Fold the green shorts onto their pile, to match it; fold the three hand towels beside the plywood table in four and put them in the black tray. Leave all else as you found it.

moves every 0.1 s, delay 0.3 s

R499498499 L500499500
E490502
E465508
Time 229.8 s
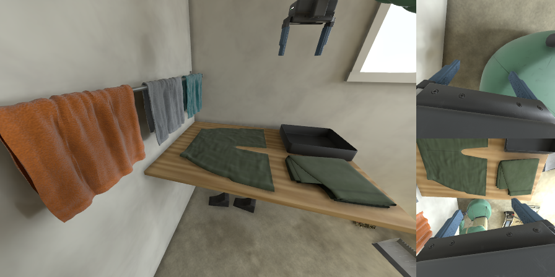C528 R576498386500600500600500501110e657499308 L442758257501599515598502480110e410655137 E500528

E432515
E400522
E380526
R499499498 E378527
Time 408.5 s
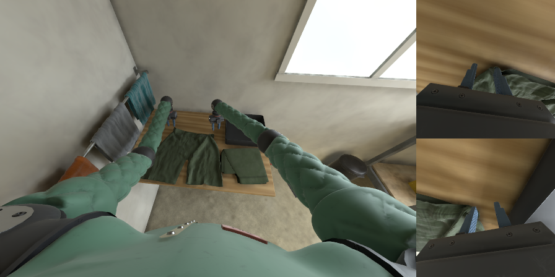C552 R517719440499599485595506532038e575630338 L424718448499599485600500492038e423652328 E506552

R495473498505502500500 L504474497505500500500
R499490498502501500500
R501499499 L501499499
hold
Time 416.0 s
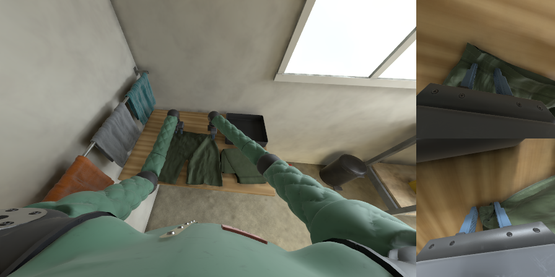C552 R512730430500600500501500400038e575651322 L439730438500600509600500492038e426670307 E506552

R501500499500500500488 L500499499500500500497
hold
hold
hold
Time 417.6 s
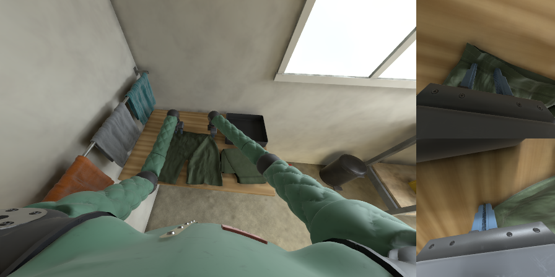C552 R511730430500600500500500400004e574651322 L439730438501600509600500492038e426670307 E506552

hold
R501497499500497500500 L501499499500500500503
R501495499500493500500
R502492499500490500500
R502489500500488500500 L501498499500500501497
R503488500500487501500
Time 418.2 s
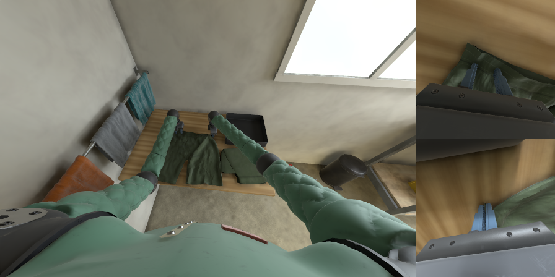C552 R511730430500600500503500400004e575651322 L439730438501600509600500492041e426670307 E506552

R503489500500487501500 L501499499500500500500
R504492499500485500500
R503493500500484500500e499489511
R503495500500483500500
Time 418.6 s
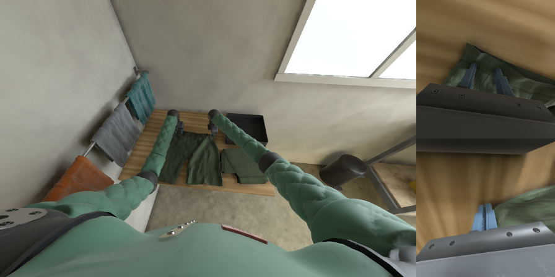C552 R512726431500600500521500402004e578649323 L439730438501600509600500492038e426670306 E506552

R503495501500483500500
R503497500500482500500
R504497500500481500500 L500498499500500500503
R504498500500481500500
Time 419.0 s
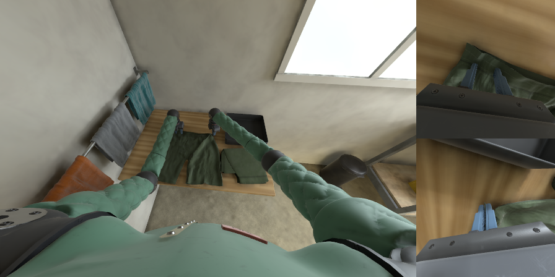C552 R513724431500600500540500408004e580647325 L439730438501600509600500492038e426670307 E506552

R504497501500481500500
R503497501500481501500 L501499499500500500497
R503497501500480501500
R504497500500481500500e495489510
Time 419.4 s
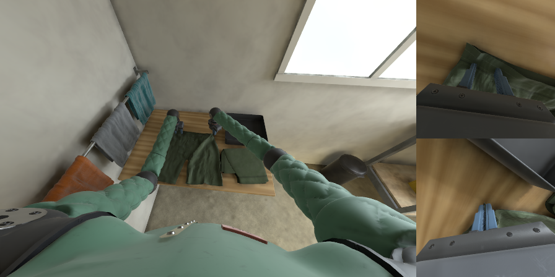C552 R514724432501600500566500425004e582645326 L439730438501600509600500492041e426670307 E506552

R504497500500481500500e496489510
R505498501500481500500
R504498501500482500500
R504497501500483500500
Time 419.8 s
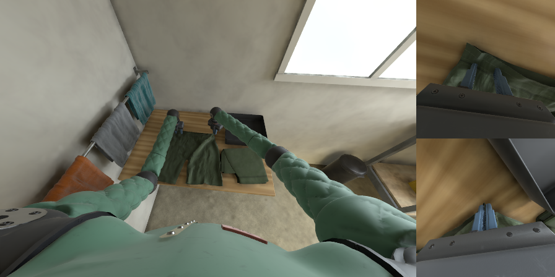C552 R515723432500600500585500447004e584642328 L439730438501600508600499492038e426670307 E506552

R504498500500484500500 L500499499500500501503
R504498500500485500500
R504498500500485500500
R504498500500487500500 L500499498501500500497
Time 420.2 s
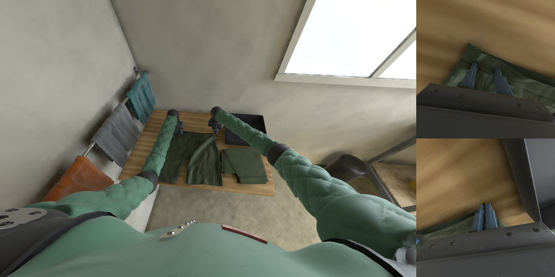C552 R516723433500600500595500467004e585641329 L439730438501600508600499492038e426670307 E506552

R504499500500488499500
R503498500500490499500
R503498500500491500500
hold
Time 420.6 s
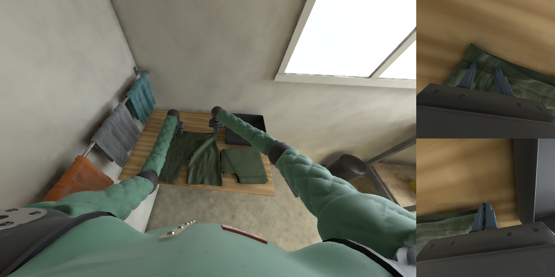C552 R517723434500600500599500490004e586639330 L439730438501600509600500492041e426670306 E506552

R502498499500498500500
hold
hold
hold
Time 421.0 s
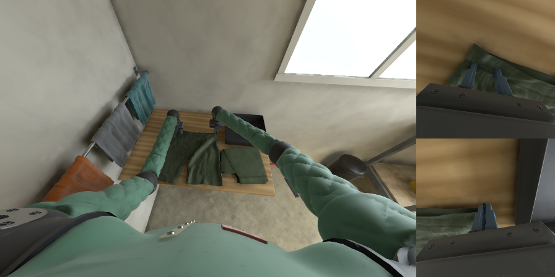C552 R518723434500600500600500500004e587639331 L439730438501600509600500492038e426670306 E506552

hold
L501489497
L503480495
L504474493500500500503
L505474492
R501498498 L506478490
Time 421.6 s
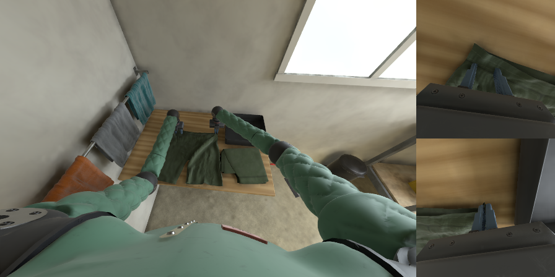C552 R518723434500600500600500501004e587639331 L439729438501600509600500492038e426670306 E506552

L508484488
L510487485
L512489483501500499500
L514491478
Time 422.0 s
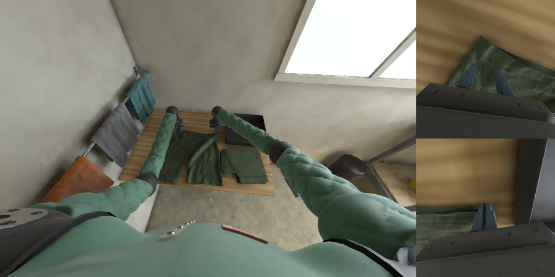C552 R518723434500600500600500501004e587639331 L441718434501600509600500492041e425672302 E506552

L517491475501500499500
L520490472501500498500
L522491470501500498500
L525492466501500499500
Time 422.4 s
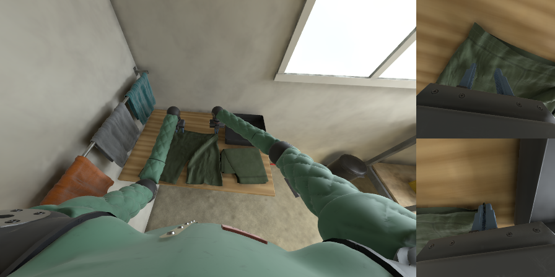C552 R518723434500600500600500500004e587639330 L446715428502599510600499492041e426675297 E506552

L528492463501500499500
L529493462501500498500
L532494460501500498500
L533495458501500499500
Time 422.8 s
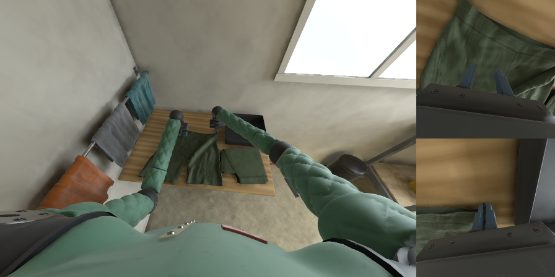C552 R518723434500600500600500500004e587639331 L455711415504599512600497492041e429681286 E506552

L532495458501500499500
L534496456501501498500
L534496457501500498500
L533497458501500498500
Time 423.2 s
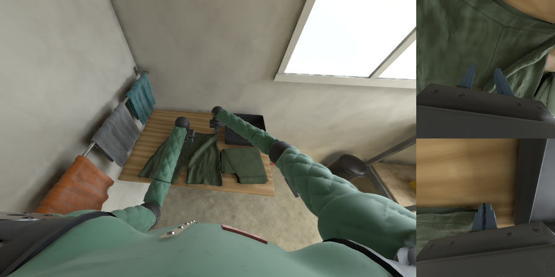C552 R518723434500600500600500500004e586639331 L469709397506599514600495492041e435687269 E506552

L530498461
L529499461501500499500
L527499464501500500500
L527501464501500501500
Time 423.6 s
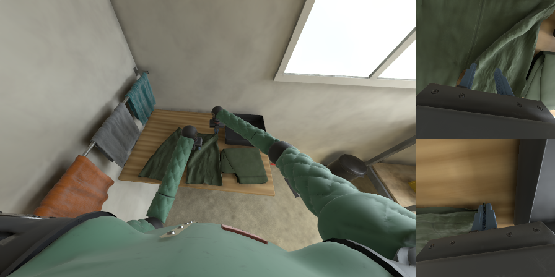C552 R518723435500600500600500500004e586639331 L483708380509598516599492491041e440690254 E506552

L526502466501500502500
L524504467501500502500
L524505467
L523505469501500501500
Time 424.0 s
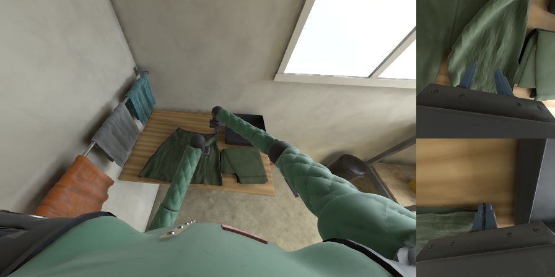C552 R517723435500600500600500500004e586639332 L495708365508598518599493491041e444691242 E506552

L522506471501500502500
L521507472
L521507472501500501500
L519507474501500501500
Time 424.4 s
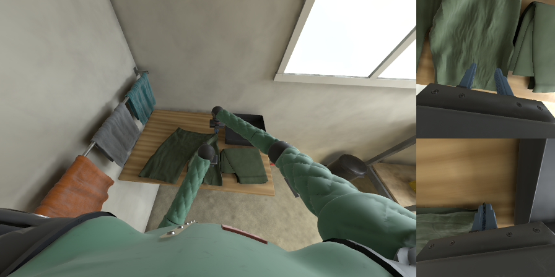C552 R517723435500600500600500500004e586639332 L505711352506598519600496491041e447690232 E506552

L518507476501500502500
L517507478
L515506480
L513505482500500501500
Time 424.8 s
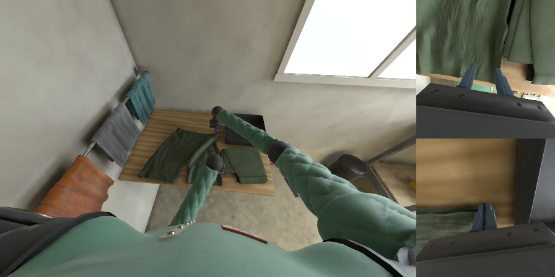C552 R517723435500600500600500500004e585639332 L514714341504598520600498491041e450690223 E506552

L511505485
L507502491
L501500496
hold
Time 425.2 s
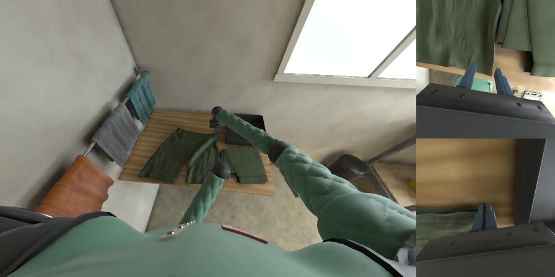C552 R517723435500600500600500500004e585639332 L520717334502598520600500491041e451689219 E506552

hold
hold
hold
L499500500
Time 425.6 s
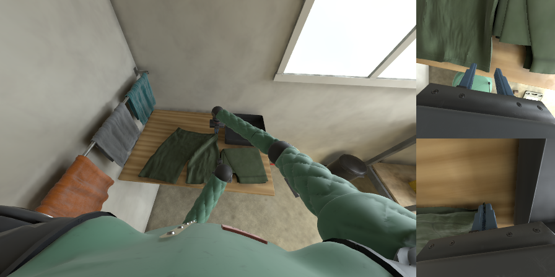C552 R517723435500600500600500500004e585639332 L522718332502598520600500492041e452689217 E506552

L498500500
L498500500
hold
hold
L499504500502500500500
